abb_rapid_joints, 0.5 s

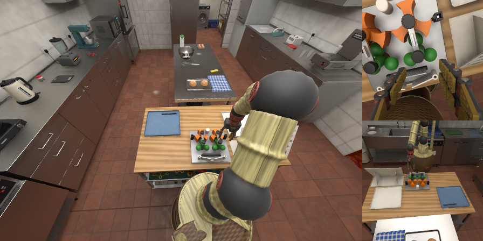R joints 48 -1 35 109 0 37 167, 326 -323 1041, 0 0 -100, -58 -82 0, 60. Torso joints 306. Base. Camera 44 157 1792, 57 -26 -78, -42 -91 0
MoveAbsJ [47.8,-1.5,35.0,109.4,0.1,36.8,167.3], vmax, fine, tool0;
g_MoveTo 60.3;
Set_torso [306.2];
Set_base [0.0,0.0,0.0];

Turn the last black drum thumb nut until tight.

MoveAbsJ [59.6,-6.6,32.5,112.2,-0.5,41.8,168.0], vmax, fine, tool0;
Set_base [0.1,0.2,0.0];
